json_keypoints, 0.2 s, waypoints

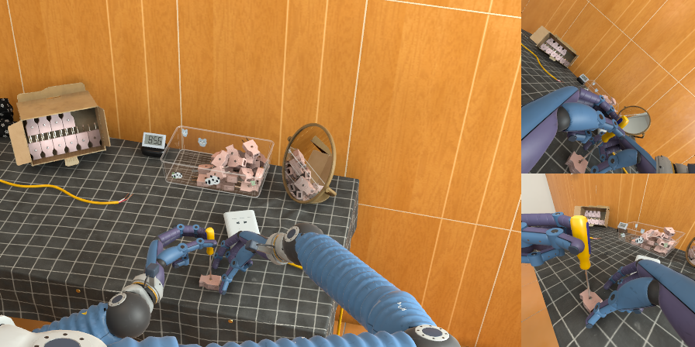R 677 -294 627, -31 56 -77, 88 47 -1, 37, tips 15 4 144, 15 78 142, 6 35 80, -9 31 70. L 656 -267 744, 67 -74 -1, -74 -67 -3, 13, tips 17 -27 145, 24 -55 142, 7 -54 142, -9 -29 61. Camera -521 -616 1936, 76 15 -64, 22 -97 3
{"right": {"points": [713.5, -361.5, 719.2, 651.3, -307.2, 627.5, 701.7, -280.2, 627.1], "thumb": [15.4, 4.0, 143.7], "index": [15.3, 77.5, 142.5], "middle": [6.4, 34.7, 79.6], "ring": [-8.9, 31.3, 70.2]}, "left": {"points": [575.7, -178.0, 745.0, 643.6, -278.3, 743.6, 668.2, -256.3, 744.6], "thumb": [17.2, -26.7, 144.8], "index": [23.8, -55.0, 142.2], "middle": [7.0, -54.4, 142.4], "ring": [-8.8, -29.0, 61.4]}}

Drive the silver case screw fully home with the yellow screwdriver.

{"right": {"points": [713.6, -361.4, 719.1, 651.5, -307.1, 627.4, 701.5, -280.2, 627.1], "thumb": [15.0, 3.9, 143.6], "index": [15.4, 77.6, 142.5], "middle": [6.5, 34.5, 80.4], "ring": [-8.9, 31.4, 69.9]}, "left": {"points": [576.0, -178.1, 744.3, 648.8, -274.0, 743.1, 663.7, -260.6, 743.8], "thumb": [18.3, -56.5, 141.4], "index": [21.3, -40.1, 136.3], "middle": [5.2, -41.0, 135.1], "ring": [-8.8, -29.4, 61.1]}}
